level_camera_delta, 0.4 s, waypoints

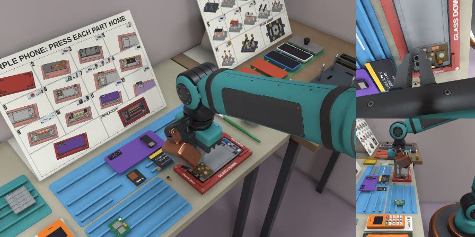R 48 674 589, 0 100 1, 68 0 -73, 12. Camera 702, 0 68 73, 100 0 0

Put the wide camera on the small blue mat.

R500508500
